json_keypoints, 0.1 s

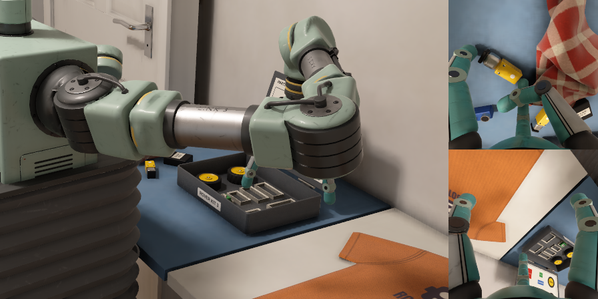R 359 -351 981, 0 0 -100, 0 100 0, 142, tips 0 -82 147, 71 41 147, -71 41 147. L 405 297 803, 14 16 -98, 87 46 20, 65, tips 0 -28 102, 69 -40 146, -12 -7 146. Base. Camera -532 -1134 1494, 63 68 -37, 75 -66 6
{"right": {"points": [359.6, -350.5, 1101.1, 359.4, -431.7, 981.2, 359.4, -269.6, 981.1], "thumb": [0.0, -81.8, 146.7], "index": [70.7, 40.8, 146.7], "middle": [-70.8, 40.7, 146.7]}, "left": {"points": [387.9, 277.6, 920.7, 441.8, 316.2, 812.0, 367.8, 277.3, 795.0], "thumb": [0.0, -28.3, 102.5], "index": [69.3, -40.2, 146.5], "middle": [-11.9, -6.8, 146.3]}, "base": [0.0, 0.0, 0.000]}

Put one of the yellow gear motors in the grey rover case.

{"right": {"points": [359.7, -350.3, 1101.1, 359.5, -431.5, 981.2, 359.5, -269.4, 981.0], "index": [70.7, 40.7, 146.8]}, "left": {"points": [387.9, 277.6, 920.8, 440.3, 315.3, 811.7, 369.5, 278.1, 795.4], "thumb": [0.0, -28.6, 101.6], "index": [66.3, -38.2, 147.0], "middle": [-8.9, -4.8, 146.3]}}
